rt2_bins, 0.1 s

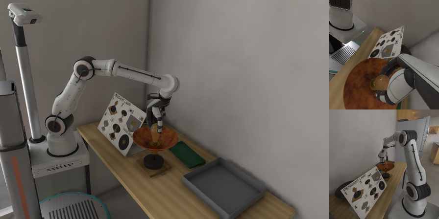R 517 -255 257, 0 -23 -97, 0 97 -23, 53, tips 20 27 177, 34 101 178, 9 102 178, -14 61 80, -31 59 72. Camera -58 -1252 905, 48 77 -42, 86 -50 8

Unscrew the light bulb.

0 128 128 128 128 128 128 183 127 119 130 128 132 129 128 132 130 128 128 128 128 128 128
